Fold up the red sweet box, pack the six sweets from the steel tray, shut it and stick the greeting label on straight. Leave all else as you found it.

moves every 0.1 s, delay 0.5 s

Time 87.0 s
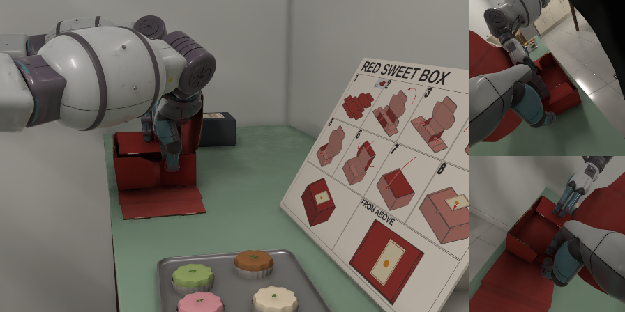C515 R466572494500600500480500598000t524545633i528564635m509556579e402518386 L449562544500600499475501597045t522474653i530410655m506409654e337517561

L502509503t500498500
L502505503501500500500m500502500
L502503504502500500500t500498500i500502500m500502500
L502502504t500498500
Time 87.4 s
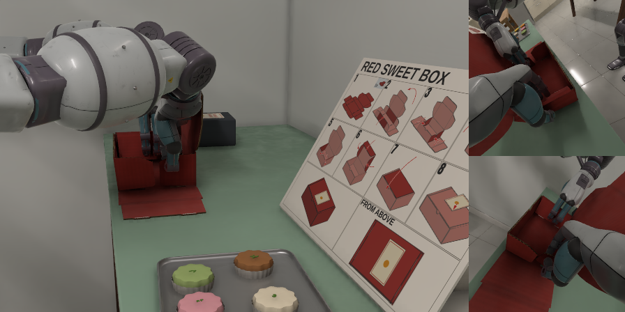C515 R466572494500600500480500598000t524545633i528564635m509556579e402518386 L448570543496599511473488596038t522470652i530413654m506410654e337518560

L501502503i499502500m500502500
L500502503t500498500i499503500
L499502504m500502500
Lt500498500m500502500
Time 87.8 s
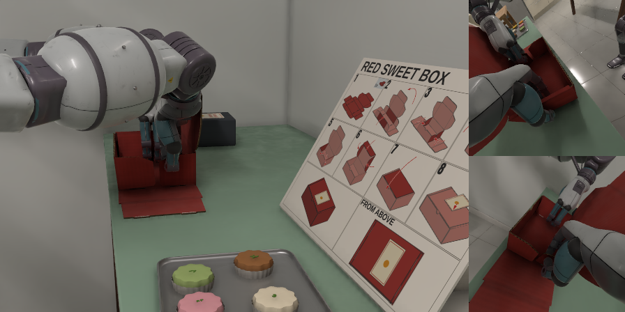C515 R466572494500600500480500598000t524546633i528564635m509556579e402518386 L449573544496599512473487596035t522468652i530414654m506412654e337518559

L499503503t500498500i500503500m500503500
Li500504500
Lt500498500
L500503502i500504499m500503499
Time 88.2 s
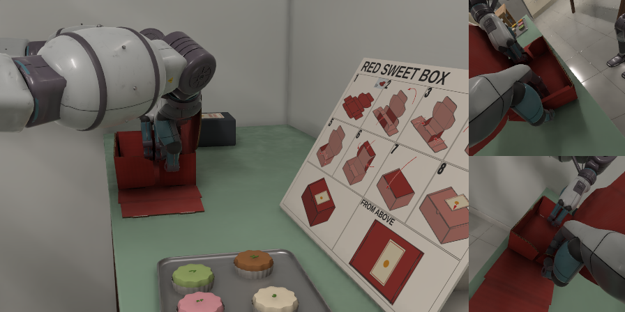C515 R466572494500600500480500598000t524546633i528564635m509556579e402518386 L449573545496599513474486595033t522467653i530414654m506413654e338518559

Lt500497499i500505499
Lt500496499m500503499
Lm500503500
Lt500496499i500505499
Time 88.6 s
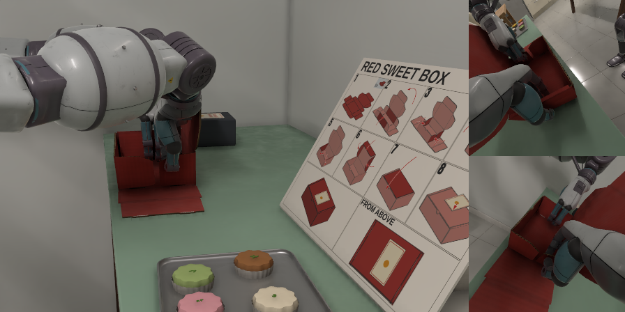C515 R466572494500600500480500598000t524546633i528564635m509556579e402518386 L449573546496599513473486595030t522465653i530415655m506414654e338518559

Lt500495499
Li500504499
Lt500499500i500501500m500501500
L500503500t500501500i500499500m500499500
L500503499t500501500i500498500
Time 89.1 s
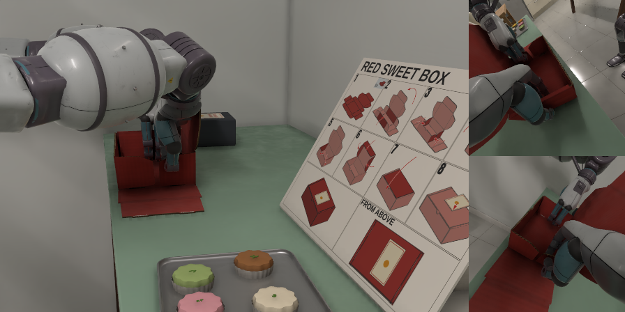C515 R466572494500600500480500598000t524546633i528564635m509556579e402518386 L449573546496599513473486595027t522464652i530417654m506415654e338518559

L500503498t500499500i500501500m500501500
Lt501488498i500506499m500505499
L500503499t502479494i500512497m500507498
Lt502475492i500514496m501507497
Lm501507497
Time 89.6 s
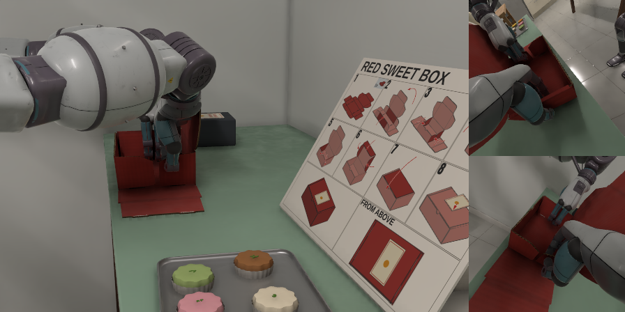C515 R466572494500600500480500598000t524546633i528564635m509556579e402518386 L449573546496599513473486595028t522465653i530418654m506415654e338518559

Lm500507498
L500502499
Li500511497m500505499
hold
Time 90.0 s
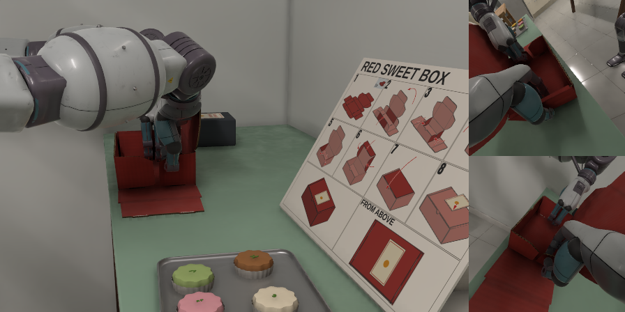C515 R466572494500600500480500598000t524546633i528564635m509556579e402518386 L449573546496599514473486595024t522463652i530420654m505418654e338518559

L501500499t501483495i499510497m500504499
Li499510497m500504499
L500500499i500510497m500505499
L500500499t501486495i500510497
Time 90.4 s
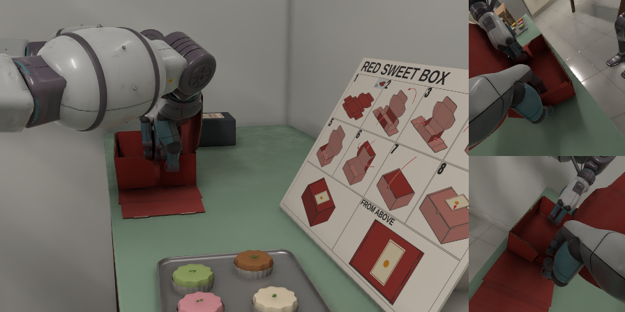C515 R466572494500600500480500598000t524546633i528564635m509556579e402518386 L449574546496599514473486595013t523456651i530424653m506422653e338518559

Lt501485495i500511497m500505499
hold
L500500500t501484494i500512496m500505498
Lt501483494m501506498
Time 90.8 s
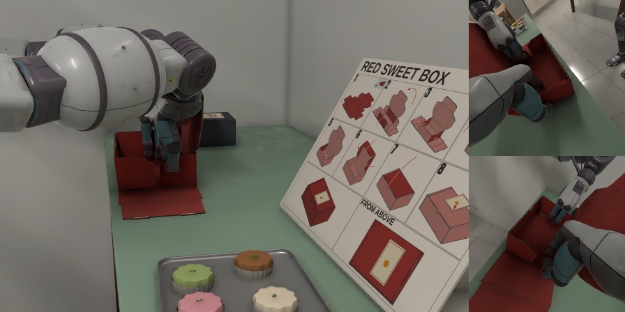C515 R466572494500600500480500598000t524545633i528564635m509556579e402518385 L449574546496599514473486595006t523452650i529427652m506425652e338518559

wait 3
L500500500
L499499499t501483494i499513496
hold
hold
Lt501481494i500514495m500507498
hold
Lt501484494i499512495m500506498
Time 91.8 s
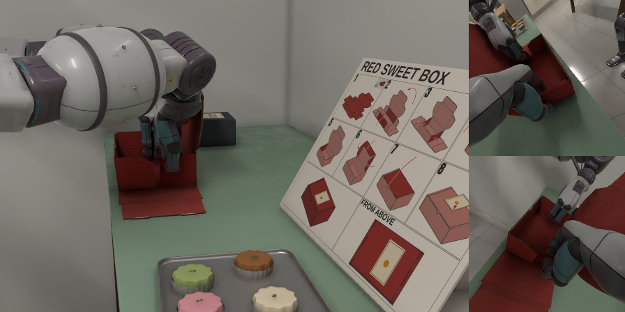C515 R466572494500600500480500598000t524545633i528564635m509556579e402518386 L449573546496599514473486595005t523452651i530428653m506426653e337518560

Lt500493497i499505498m500502498
Lt500500499i499500500m500500499
L500501500t500501500m500499500
hold
Lt500499500i501500500
L500502500
L500502501499500500500t500503500i501496500m500496500
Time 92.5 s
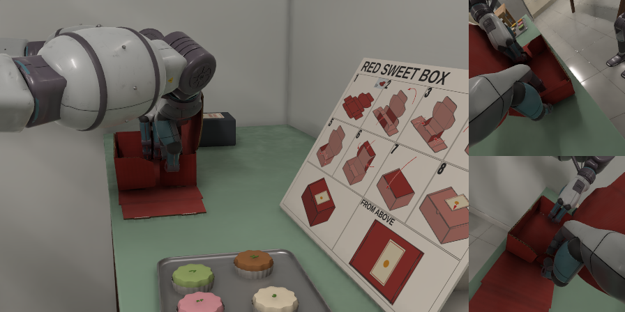C515 R466572494500600500480500598000t524545633i528564635m509556579e402518386 L448573546496599514473486595006t523453652i529427654m506426654e337518560

L500501501497500500500t500508500i500493500m500493500
L500501501497500499500t499510500i500491500
L500501501497500499500t499507501i500492500
L500500501497500499500i500493501m500500501
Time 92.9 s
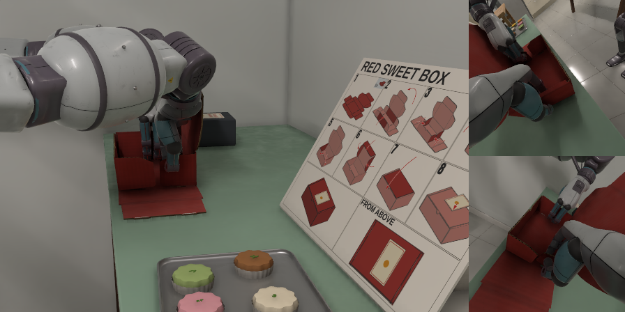C515 R466572494500600500480500598000t524545633i528564635m509556579e402518386 L448573546496599514473486595009t523455652i530426654m506425654e337518560

L500500500497500499500
hold
Li499500500
hold
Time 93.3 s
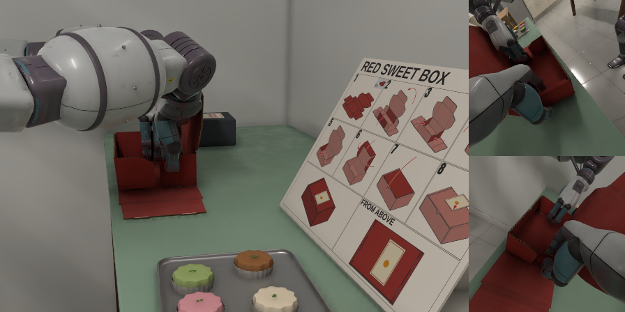C515 R466572494500600500480500598000t524545633i528564635m509556579e402518386 L448574546497599510473489596023t522463652i530420654m506418654e337518559

Li500501500
L501500501i500502500
L501487501498500500500
L500470501496500499500i500502500
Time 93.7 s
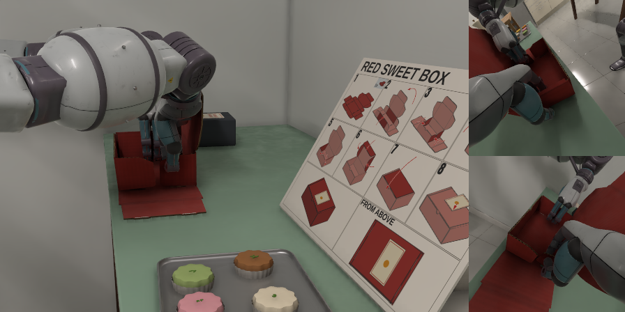C515 R466572494500600500480500598000t524545633i528564635m509556579e402518386 L448573546498600507473493596027t522465653i530415654m506419655e336519559

L499460503496500499500i500502500
L498462505496500499500
L497473509
L495487510
L496500508499500501500
L498509504
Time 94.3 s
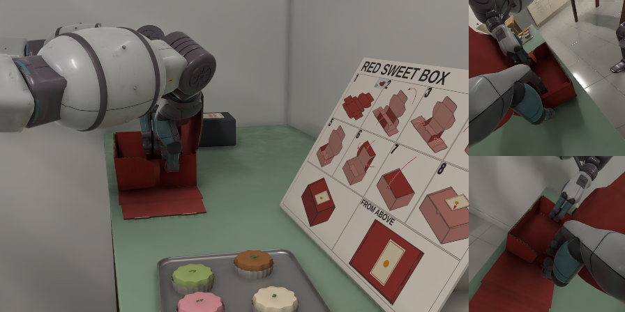C515 R466572494500600500480500598000t524545633i528564635m509556579e402518386 L449567546499600504473496596026t522465653i529417654m506419655e336517561

L500513501
L500514500
L499514501m499497502
L499513502
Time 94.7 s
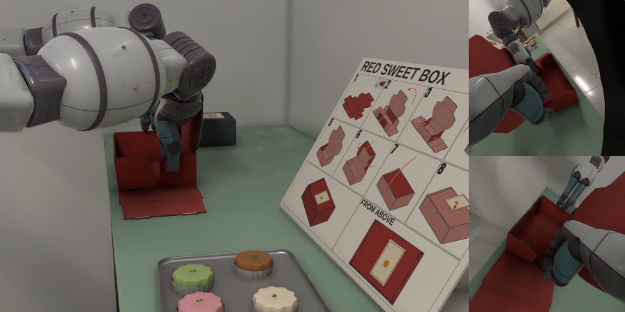C515 R466572494500600500480500598000t524545633i528564635m509556579e402518386 L447555549500600501474499596026t522465653i529419654m506419655e335515564

Lm499494504
hold
Lm500493505
hold
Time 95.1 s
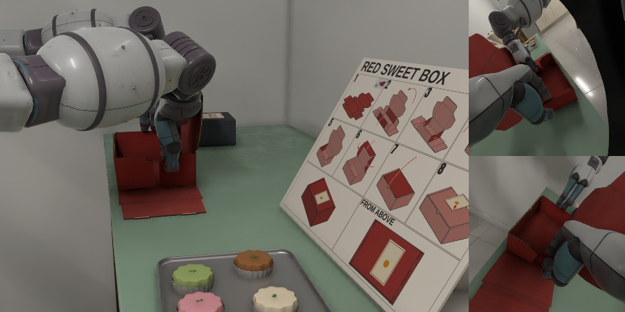C515 R466572494500600500480500598000t524545633i528564635m509556579e402518386 L447557549501600499474501596024t522465653i529419654m506422652e335515564

Lm500492506
hold
L499502503m499491507
L500492503m499490507
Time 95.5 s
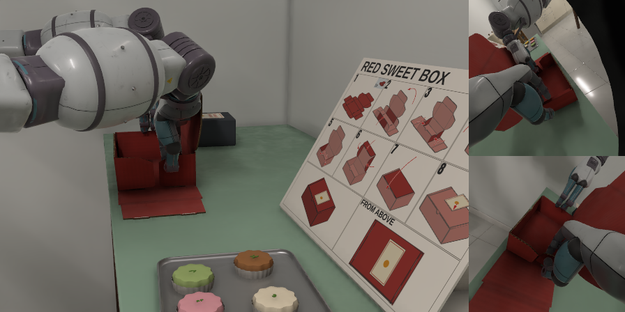C515 R466572494500600500480500598000t524545633i528564635m509556579e402518386 L447557549501600499474501596024t522465653i529419654m506422651e334515564

L500484501m500491506
L501478500m500496502
L501484500m500504497
L500494499m500506496
